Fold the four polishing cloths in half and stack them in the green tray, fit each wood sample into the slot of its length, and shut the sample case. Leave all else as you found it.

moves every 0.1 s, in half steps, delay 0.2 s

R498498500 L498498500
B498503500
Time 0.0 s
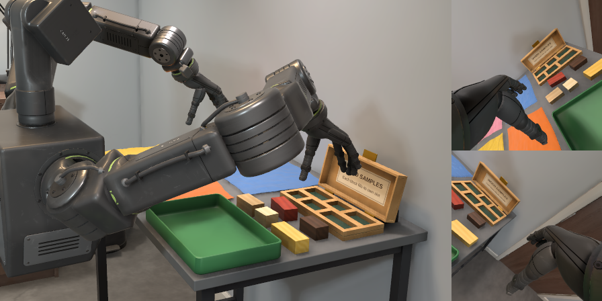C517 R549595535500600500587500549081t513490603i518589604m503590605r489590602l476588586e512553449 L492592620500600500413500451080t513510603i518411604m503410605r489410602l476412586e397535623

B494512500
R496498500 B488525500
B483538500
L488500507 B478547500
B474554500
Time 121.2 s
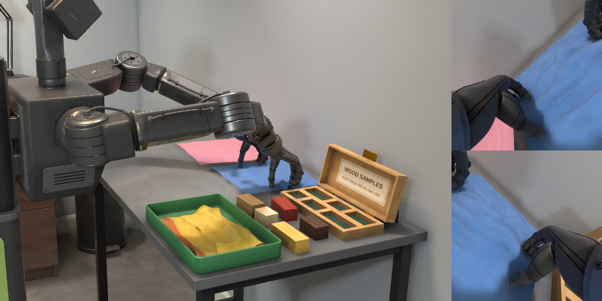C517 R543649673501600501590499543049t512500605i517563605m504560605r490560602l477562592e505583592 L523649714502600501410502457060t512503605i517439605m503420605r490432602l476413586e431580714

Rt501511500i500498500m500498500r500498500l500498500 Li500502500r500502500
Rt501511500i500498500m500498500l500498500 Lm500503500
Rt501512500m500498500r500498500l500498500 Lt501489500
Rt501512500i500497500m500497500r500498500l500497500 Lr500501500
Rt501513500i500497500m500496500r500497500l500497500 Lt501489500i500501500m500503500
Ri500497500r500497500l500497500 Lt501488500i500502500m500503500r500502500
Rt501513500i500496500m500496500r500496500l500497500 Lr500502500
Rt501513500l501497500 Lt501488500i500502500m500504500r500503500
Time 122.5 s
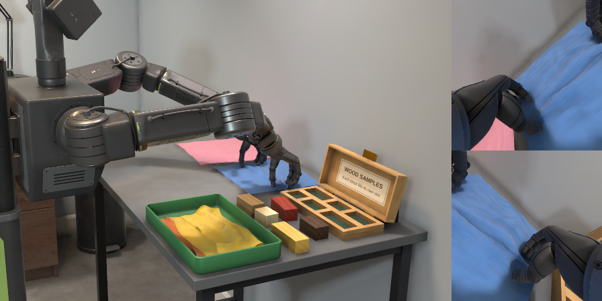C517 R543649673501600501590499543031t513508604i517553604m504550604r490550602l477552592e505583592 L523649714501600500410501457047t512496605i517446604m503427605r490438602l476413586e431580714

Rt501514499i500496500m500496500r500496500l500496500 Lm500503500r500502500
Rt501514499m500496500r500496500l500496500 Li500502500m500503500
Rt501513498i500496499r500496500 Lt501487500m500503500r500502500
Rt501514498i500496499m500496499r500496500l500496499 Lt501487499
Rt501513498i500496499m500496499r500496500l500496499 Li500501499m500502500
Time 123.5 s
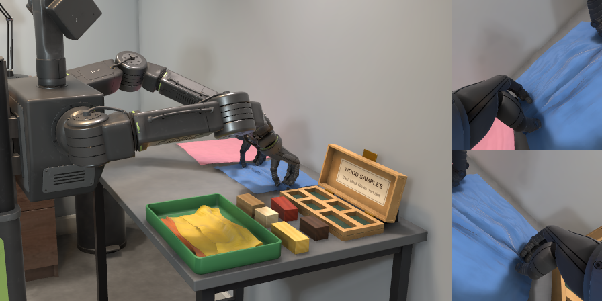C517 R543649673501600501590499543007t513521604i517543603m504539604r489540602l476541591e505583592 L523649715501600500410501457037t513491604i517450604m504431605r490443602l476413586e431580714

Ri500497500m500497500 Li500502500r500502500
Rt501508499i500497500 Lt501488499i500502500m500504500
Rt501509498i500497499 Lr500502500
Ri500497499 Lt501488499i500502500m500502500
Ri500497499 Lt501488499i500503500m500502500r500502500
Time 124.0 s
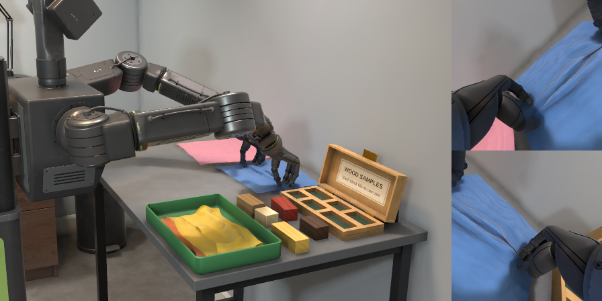C517 R544649673501600501590499543001t513525603i517539604m503537604r489538602l476540591e505583592 L523649715501600500410501457031t513489604i517453604m504436604r490446602l476413586e431580714

hold
Lt501488498m500502500r500502500
Rt501509498 Lt501487498i500503499m500502500r500502500
Lm500502500r500502500
hold
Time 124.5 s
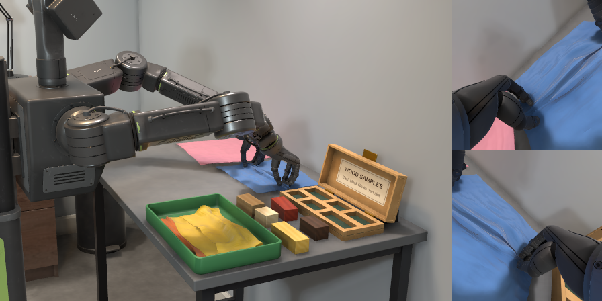C517 R544649673501600501590499543000t513525604i517538604m503537605r489538602l476540591e505583592 L523649715501600500410501457025t513485604i517456604m504439605r490449602l476413586e431580714

Rt500510498i500497499 Lt501489499m500502500r500501500
Li500503500r500502500
Lt500490499m500502500
Rt501511497i499495498 Li500503499
Lt500490498i500504499m500502500r500502500
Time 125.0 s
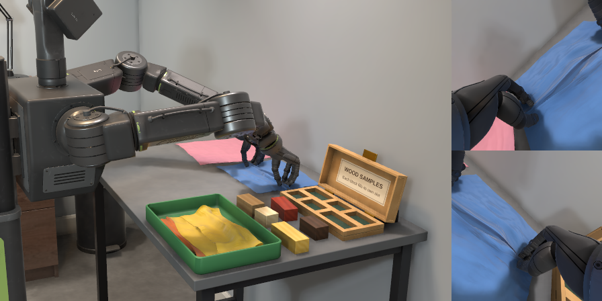C517 R544649673501600501590499543000t513526604i518539604m503537605r489538602l476540591e505583592 L523649715502600500410502457020t513482604i517457604m504441605r490451602l476413586e431580714

Lt501489498m500502500
Lr500502500
Lm500502499
Li499502499r500502500
Rt501516495i499493497m501496498 Lt501485496i499505498m500503499l500501500
Rt503527488i498487493m501493496 Lt502474491i499511495m500505499l500501501
Rt504535482i497483490m501491494 Lt504466485i499514493m500507498
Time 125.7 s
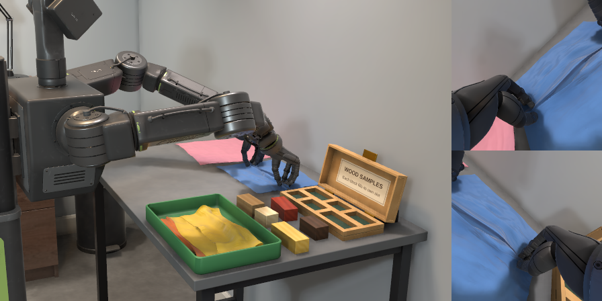C517 R544649673501600501590499543000t513526604i518538604m503537605r489538602l476540591e505583592 L523649715502600500410502457014t513479604i518460604m504444604r490454602l476413586e431580714

Li499515492m500507498r500501500
Ri497482490 Lt504469485i499516492r500502500
Lt504468484i498517491m500504499r500503500
Rt504534482i497481489 Li498517490m500503500r500504500
Lt504466483i497517490m500504500r500504500
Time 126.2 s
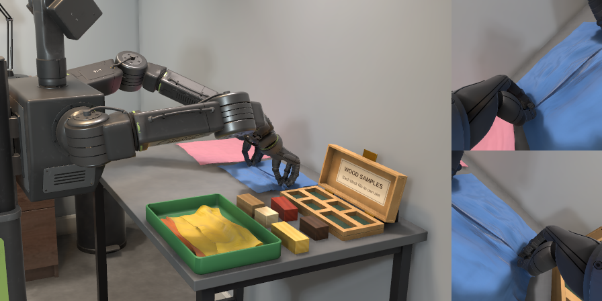C517 R544649673501600501590499543000t513528604i518539604m504537605r489538602l476540591e505583592 L524649715502600501410502457003t513474604i517463604m504453602r490456602l476414587e431580714

Ri497481489 Lt504465482m500504500r500504500
Lm500503499
Lt504465481m500502499
Lm500502499
hold
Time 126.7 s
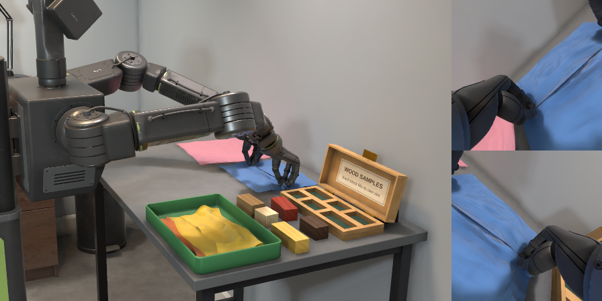C517 R544649673501600501590498543000t513528604i518539604m504537605r489538602l476540591e505583592 L524649715502600501410502457000t514473604i518463604m504458601r490462603l476414587e431580714

Lt504464481m500501500
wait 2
R500502498 L500506498m500501500
R500500498 L500502498
R500492498 L500496498
R500486498 L500490500
R500476498 L498482498
R498470498500498498500 L498472498t504464481
R496466498 L498466498
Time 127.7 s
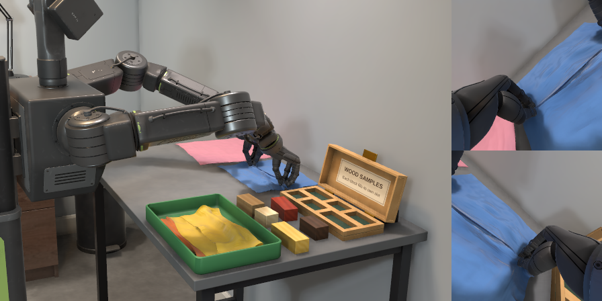C517 R544649673501600501590499543000t513529604i518539604m504537605r489538602l476540591e505582591 L524648715502600501410502457000t514472604i518462604m504460601r490462602l476414587e431580714

R496466498 L498466498500500500500m500501500
R498468498 L498470498t504465480
R498472498 L498474498t504465480
R500478498 L498478498
R498482498 L498484498
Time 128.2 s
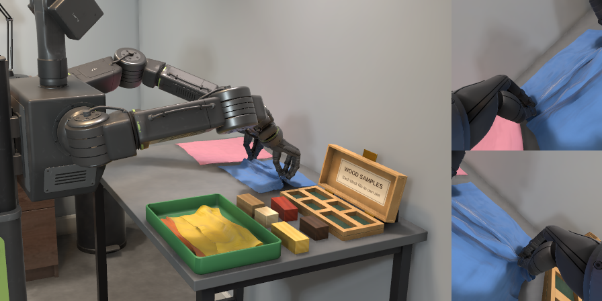C517 R544643673502600501590498544000t513529604i518539604m504537605r489538602l476540591e505579590 L524643715502600501410502457000t514471605i518461605m504461601r490462602l476414587e430578715

hold
hold
hold
hold
R498494498 L498492498
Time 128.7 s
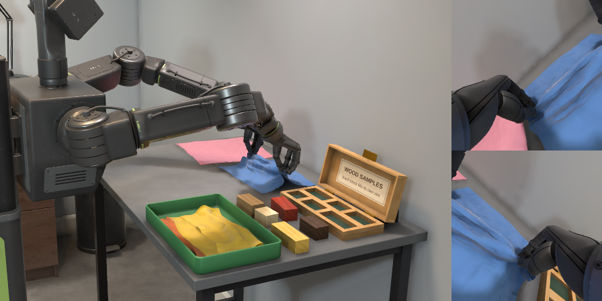C517 R544640673502600501590498544000t513529604i518539604m504537605r489538602l476540591e505577590 L524640715502600501410502457000t514471605i518461605m504461601r490462602l476414587e429576715

R498488498 L498486498
R498478498 L498476498
R498468498 L498468498
R498458498 L498458498
R500450498 L498450498t504465480e498478496
R498446498 L498444498e498472494
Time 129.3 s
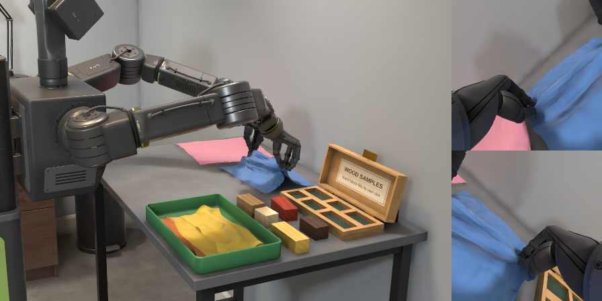C517 R544637673502600501590498544000t513529604i518539604m504537605r489538602l476540591e505576590 L524637715502600501410502456000t514471604i518460605m504461601r490462602l476414587e429575715

R498444498 L498442498
R498442498 L498440498
R498442498 L498442498
R498442498500500498500 L498442500
R498442500 L498442498502500498500
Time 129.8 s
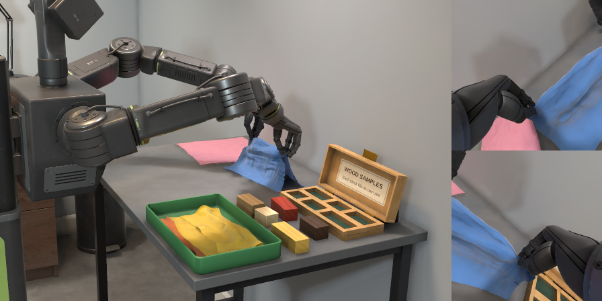C517 R544627673502600501590498544000t513529604i518539604m504537605r489538602l476540591e504571589 L524627715502600501410502457000t514471604i518460605m504461601r490462602l476414587e428570714

R498442498 L498440498
R498442500 L496442498
R498442498 L498442498
R498442498 L498442498
R498446498 L498446498e503478488
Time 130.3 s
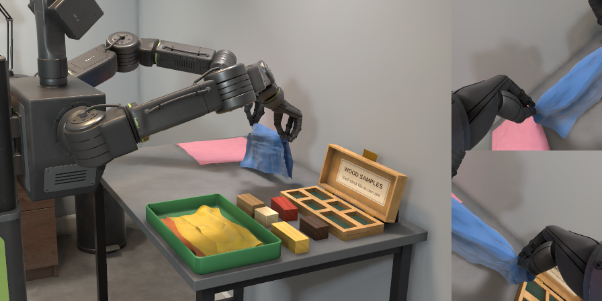C517 R544616673503600501590497544000t513529604i518539605m504537605r489538602l476540591e503567588 L524616715502600501410503456000t514471604i518460605m504461601r490462602l476414587e426566714

R498454498 L498452496
R498464498 L498460498
R498472498 L498472498
L498482498
hold
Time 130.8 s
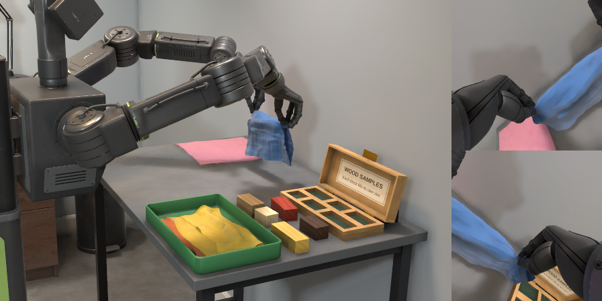C517 R544607673503600501590497544000t513529604i518539605m504537605r489538602l476540591e502563588 L524607715502600501410503456000t514471604i518460605m504461601r490462602l476414587e426562712

R498496498
hold
hold
hold
hold
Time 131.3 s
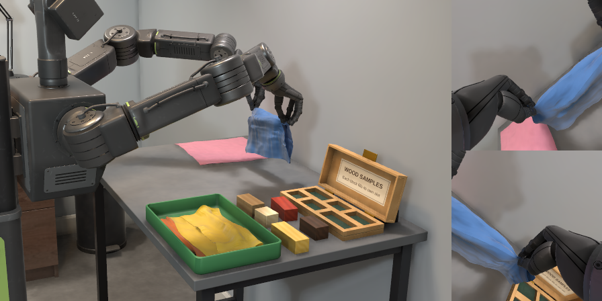C517 R544605673503600501590497544000t513529604i518539605m504537605r489538602l476540591e501562589 L524605715502600501410503456000t514471604i518460605m504461601r490462602l476414587e426561712

hold
hold
hold
hold
hold
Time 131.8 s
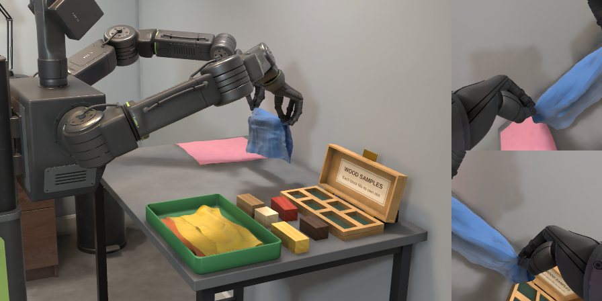C517 R544605673503600501590497544000t513529604i518539605m504537605r489538602l476540591e501562589 L524605715502600501410503456000t514471604i518460605m504461601r490462602l476414587e426561712

hold
B497498500
B490494500
B479487500
R494494492502500498500 B468479500
B458473500
B451468499
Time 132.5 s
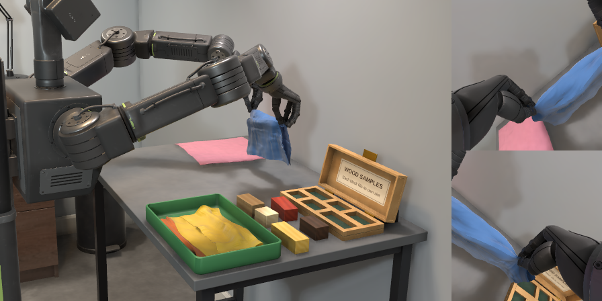C517 R541606669502600500590498544000t513529604i518539605m504537605r489538602l476540591e499562584 L521606710502600501410502456000t514471604i518460605m504461601r490462602l476414587e423561708

B446466499
B445464500
B446465500
B449467500
B454471499
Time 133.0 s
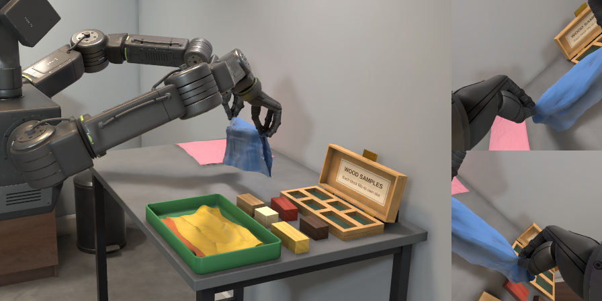C517 R526605640503600501590496544000t513529604i518539605m504537605r489538602l476540591e485562558 L506605681503600501410503457000t514471604i518460605m504461601r490462602l476414587e409561682

B462475500
B471482500
B482489500
hold
hold
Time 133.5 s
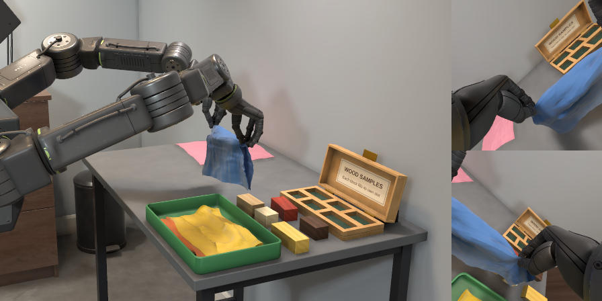C517 R515605618503600502590496544000t513529604i518539605m504537605r489538602l476540591e473562535 L495605659502600502410503457000t514471604i518460605m504461601r490462602l476414587e398561658

hold
hold
hold
hold
hold
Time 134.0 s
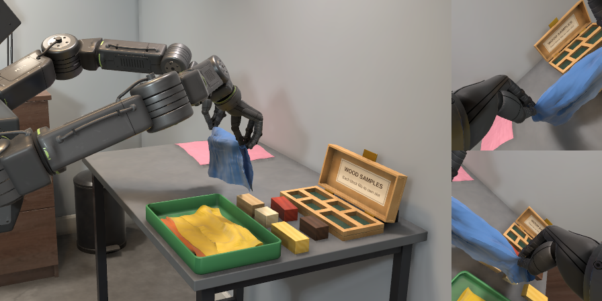C517 R515606618503600501590497544000t513529604i518539605m504537605r489538602l476540591e472562533 L495606660502600501410503457000t514471604i518460605m504461601r490462602l476414587e396561657

hold
hold
hold
hold
hold
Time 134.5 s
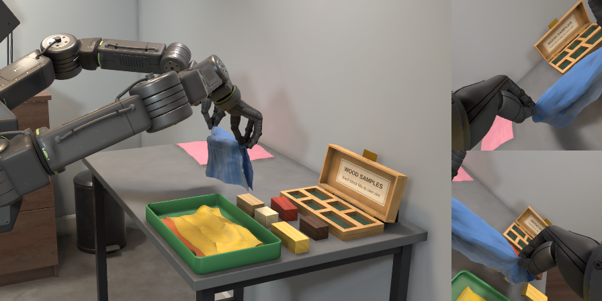C517 R514605618503600501590497544000t513529604i518539605m504537605r489538602l476540591e472562533 L494605659502600501410503457000t514471604i518460605m504461601r490462602l476414587e396561657

hold
hold
R498500492 L498498492
R501498484 L501498484
R504498470 L504498470
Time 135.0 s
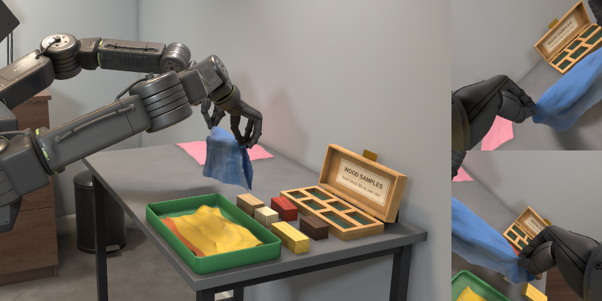C517 R514605618503600501590497544000t513529604i518539605m504537605r489538602l476540591e472562533 L494605659502600501410503457000t514470604i518460605m504461601r490462602l476414587e396561657

R506498458502500498500 L506498458500500498500
R509498446 L509498444502500496500
R511498436 L509498436
R512498430502500498500 L510498430
R512498427 L510498426502500496500
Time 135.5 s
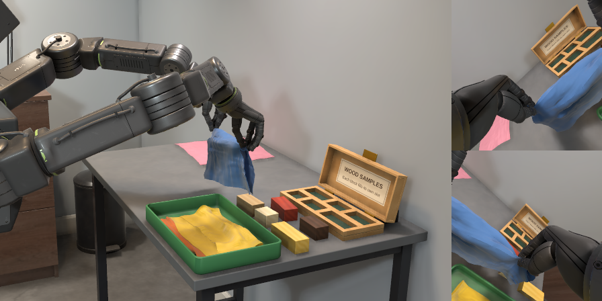C517 R516605611504600502590495544000t513529604i518539605m504537605r489538602l476540591e473562527 L496605653503600502410504457000t514470604i518460605m504461601r490462602l476414587e397561655

R512498427500500496500 L512498427e524486471
R512498427500500496500 L512498427
R512498427 L512498427500500496500
R512500427502500498500 L510500426
R512500427502500498500 L510500426500500496500
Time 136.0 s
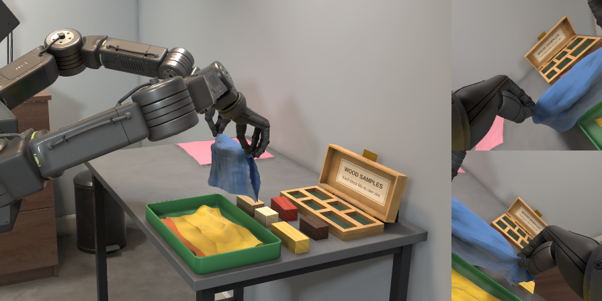C517 R518605598506600503590493544000t513529604i518539605m504537605r489538602l476540591e476561513 L498605639505600503410506457000t514470604i518460605m504461601r490462602l476414587e401558651

R510500426 L510500426502500496500
R510498426500500496500 L512498427
R510498428 L510498428502500496500e528490459
R509498434500500496500 L509498434
R509498442 L507498442
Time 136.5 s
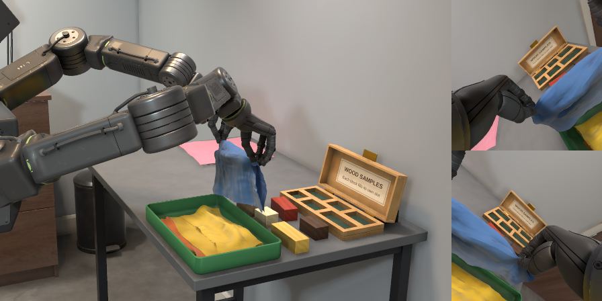C517 R520605585508600504590491544000t513529604i518539605m504537605r489538602l476540591e476562499 L500605627507600504410508457000t514470604i518460605m504461601r490462602l476414587e406556645

R506498454502500498500 L506498456500500498500
R504498468 L504498468
R501498480 L501500482500500498500
L499500490
hold
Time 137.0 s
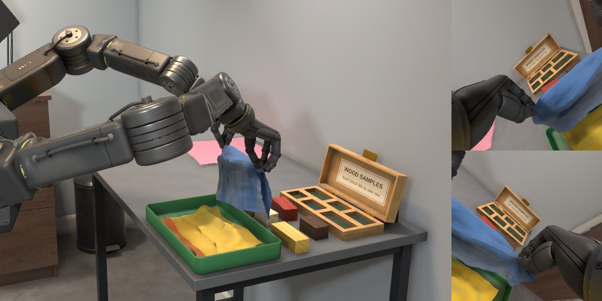C517 R523605575509599505589489544000t513529604i518539605m504537605r489538602l476540591e475564489 L502605616509600505410510457000t514470604i518460605m504461601r490462602l476414587e410555639

R498498500
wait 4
R496498502 L496498502
R496498504
hold
L496498502
hold
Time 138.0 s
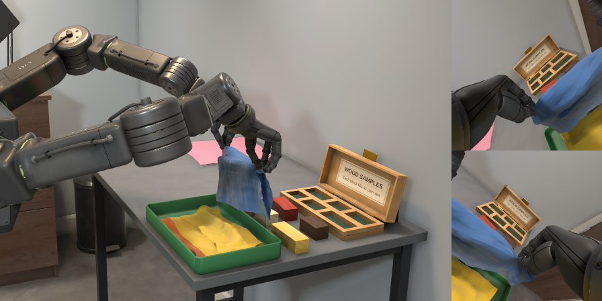C517 R523605573509599505589489544000t513529604i518539605m504537605r489538602l476540591e474564488 L502605615509599505411510457000t514470604i518460605m504461601r490462602l476414587e410555638

hold
R496502500 L496502502
R496506500500500498500 L496506502500500498500
R494514500 L496514502
R492520498500500496500e500502498 L494520500500500496500
R490526497502500494500 L492526500502500494500
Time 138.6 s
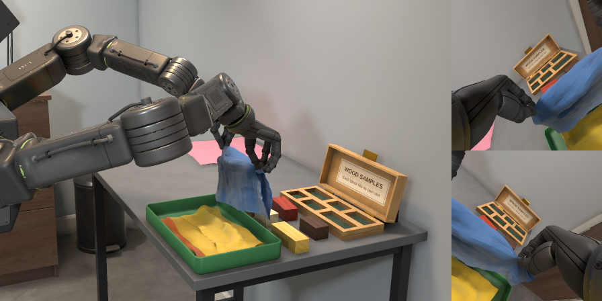C517 R523605574509599505589489544000t513529604i518539605m504537605r489538602l476540591e475564488 L502605615509599505411510457000t514470604i518460605m504461601r490462602l476414587e410555639

R486528495502500494500 L486528497502500494500
R480528493502500492500 L480528495502500492500
R475526489502500492500 L474526491502500492500
R471522486504500492500 L471524488504500492500e492494506
R467520486504500492500 L467522486504500492500e492492504
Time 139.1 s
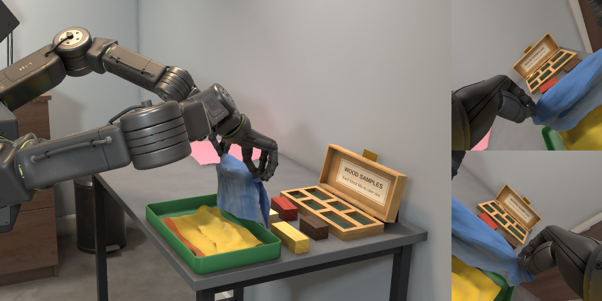C517 R521611573513599506589486543000t513529604i518539605m504537605r489538602l476540591e474565487 L501610615513599506411514457000t514470604i518460605m504461601r490462602l476414587e409556640

R465520484504500492500 L467520484504500492500
R465520484 L465520484
R465520484502500496500 L467520484502500496500
R467522484502500496500 L465522486502500496500t506472483
R467522484 L467522486
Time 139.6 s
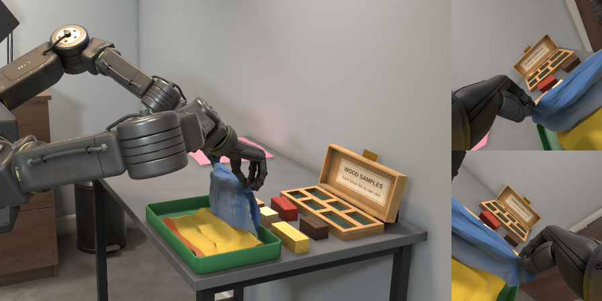C517 R516614571518598508588481543000t513529604i518539605m504537605r489538602l476540591e474568482 L496614613518598508412519457000t512466603i519460605m504461601r490462602l476414587e407555642

R467522484 L467522486
R467520484500500498500 L467522486502500498500
R467520486500500498500 L465522486
R467520486502500496500 L467520486502500496500e500500502
R467522484 L467522486
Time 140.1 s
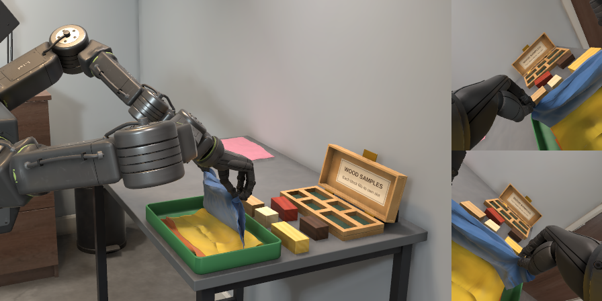C517 R510619568520598509588478543000t513529604i518539605m504537605r489538602l476540591e473570478 L491619610520598509412522457000t511464602i519460605m503460602r490462602l476414587e407555643

R467522484 L467522486
R469522484 L467524486
R471524486 L469524486
R471524486498500502500 L471524488498500502500
R471526486 L471526488
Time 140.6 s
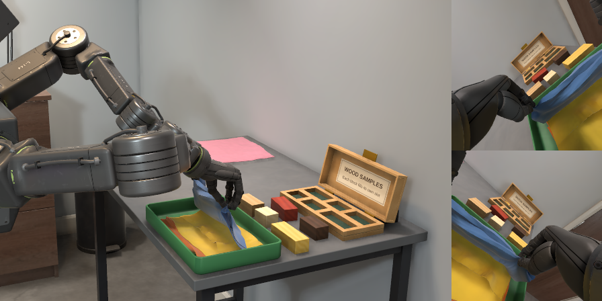C517 R504624565522597511587476542000t513529604i518539605m504537605r489538602l476540591e472573475 L484623607522597510413524458000t511464602i519460605m503460602r490462602l476414587e407555643

R471526486498500504500 L471526488498500504500e504506498
R471526486 L471526486
R473526487e498504494 L471526486m500502499
R473526487498500502500e500506500 L471526488500500502500
R473526489498500504500 L473528489498500504500
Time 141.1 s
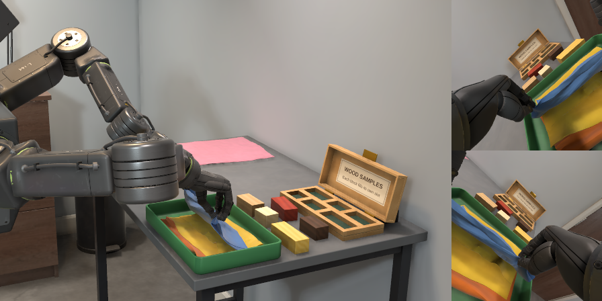C517 R499628563520597510588477542000t513529604i518539605m504537605r489538602l476540591e472575473 L479628604520597509412522457000t511463602i519460605m503459602r490462602l476414587e407557644

R475526489498500504500 L472528491498500506500
R475530489498500506500 L474530491498500506500
R477530489496500508500 L474530491498500506500
R477530489496500508500 L476530491496500508500
R478528491496500508500 L478528491
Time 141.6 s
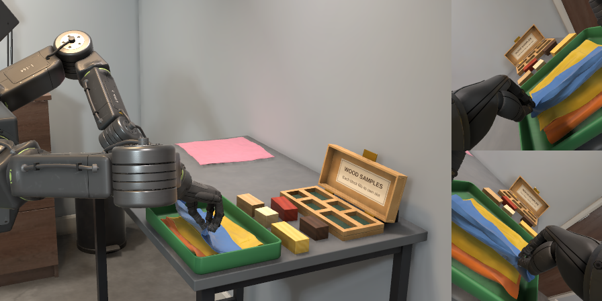C517 R494634560518598509588480543000t513529604i518539605m504537605r489538602l476540591e472577473 L474634602518598509412520457000t511463602i519460605m503459602r490462602l476414587e409559643

R480526491496500506500 L480526493496500506500
R484520493 L484520495498500506500
R488514495498500504500 L486514497
L490508497
hold
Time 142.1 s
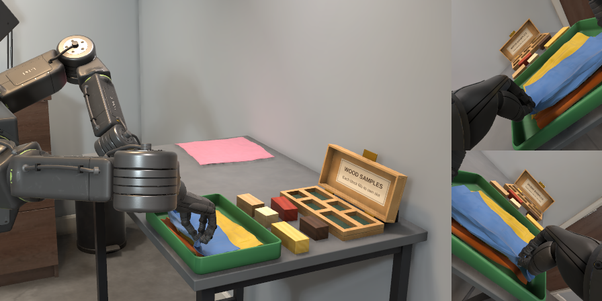C517 R490640558514599506589485543000t513529604i518539605m504537605r489538602l476540591e472579472 L470640600514599506411515457000t511463602i519460605m503459602r490462602l476414587e410562644

hold
hold
Rt504532483 L498500502t506474485i496520489l500501500
R500498500t503524489i498489494m500498497r499505500l499505501 L500500502498500502500t505483491i497512494m500498500r499495500l500506503
R502498500498500502500t500505498i500506500m500511500r499512501l499513501 L502500502t503502500i499495500m500491502r499487501l500514505
R504500502498500504500t500492500i500516501m500522502r500518501l500518501 L504498502498500504500t502516502i499485500m500485502r499481500l501521504
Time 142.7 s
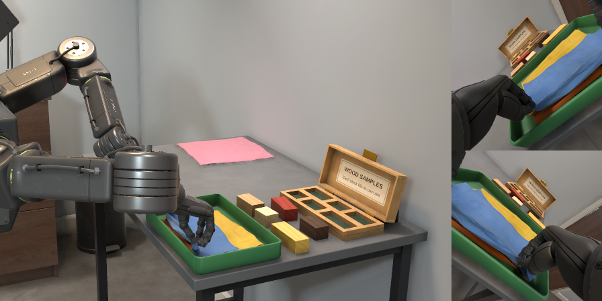C517 R489641558512599506589486543000t513529604i518539605m504537605r489538602l476540591e472579473 L469641599512599506411514457000t511463602i519460605m503459602r490462602l476414587e410562644

R504500504496500508500t499489501i500518500m500518501r500513500 L504498504498500506500t502519503i500481501m500489502r500486500l500517503
R504500506496500508500t499487502i499516500m500513500r501507499 L506500504496500508500t503519502i498483499m500490501r501493499
R504500506496500508500t500494501i499508500m500504499r501506499l501505499 L506500504496500508500t501508501i499492500r501495500l500505500e498496500
R504498504498500508500i499502500 L504500502496502508500t500501500i499498500
R502498504498500506500 L504500502r500497500l501502499
